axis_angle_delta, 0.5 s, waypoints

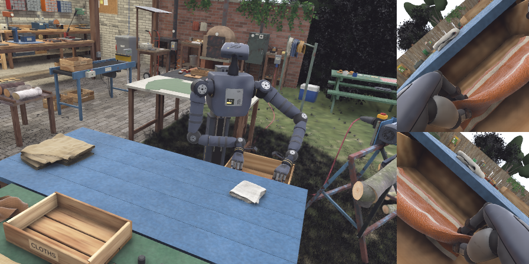R 402 -24 709, 37 -17 -91, 83 -38 41, 3, tips 15 33 125, 22 50 126, 5 52 127, -12 47 122, -27 84 110. L 540 152 708, 24 -32 -91, -56 72 -40, 0, tips 14 -36 125, 22 -51 126, 3 -51 126, -13 -47 122, -27 -49 109. Base. Camera 1848 -765 1621, -88 28 -38, 26 96 9

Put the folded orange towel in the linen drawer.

right position: -0.8 0.6 -0.8; rotation: 0.38 0.93 0.00 2.3; gripper: 0.0; thumb: 0.6 4.6 -2.5; index: -0.4 -2.5 -1.4; middle: 0.0 -1.5 -0.9; little: 0.0 0.1 0.0
left position: -0.7 0.6 -0.9; rotation: 0.82 0.57 0.05 2.2; thumb: 0.7 -4.6 -2.6; index: -0.4 2.7 -1.4; middle: 0.3 1.5 -0.9; ring: 0.0 0.0 0.0; little: 0.0 0.0 0.0
base: 0.0 0.0 0.0
